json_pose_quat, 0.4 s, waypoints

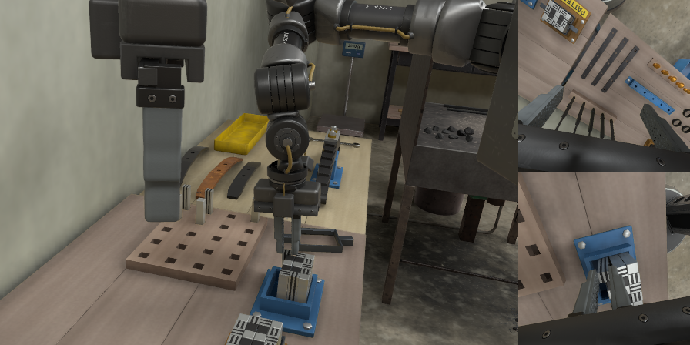R 400 -261 93, -9 4 -99, -92 38 10, 16. L 614 156 406, 0 0 -100, 0 100 0, 110. Base. Camera 608 494 537, -17 -91 -36, -98 16 8
{"right": {"position": [0.400, -0.261, 0.093], "rotation": [0.027, 0.555, -0.830, -0.044], "gripper": 0.016}, "left": {"position": [0.614, 0.156, 0.406], "rotation": [0.001, 0.000, -1.000, 0.000], "gripper": 0.110}, "base": [0.000, 0.000, 0.000]}

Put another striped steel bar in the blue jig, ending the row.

{"right": {"position": [0.399, -0.261, 0.093], "gripper": 0.031}, "left": {"position": [0.613, 0.156, 0.406]}}
